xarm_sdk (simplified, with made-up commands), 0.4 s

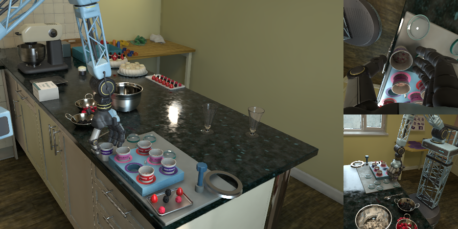R 585 -54 78, 3 0 -100, 100 4 3, 73, tips 0 -49 176, 30 47 178, 0 47 178, -30 47 178. Camera -228 -998 782, 73 55 -41, 61 -79 5
arm.set_servo_cartesian([584.6, -53.7, 77.6, 178.2, 0.2, 92.1])
arm.set_gripper_position(408)
arm.move_thumb(0.0, -49.1, 176.3)
arm.move_index(30.3, 46.6, 178.3)
arm.move_middle(0.0, 47.3, 178.2)
arm.move_ring(-30.3, 46.6, 178.3)

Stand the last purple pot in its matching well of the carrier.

arm.set_servo_cartesian([584.5, -53.8, 76.3, 178.1, 0.2, 92.1])
arm.set_gripper_position(367)
arm.move_thumb(0.0, -44.1, 176.3)
arm.move_index(30.3, 41.6, 178.3)
arm.move_middle(0.0, 42.3, 178.2)
arm.move_ring(-30.3, 41.6, 178.3)
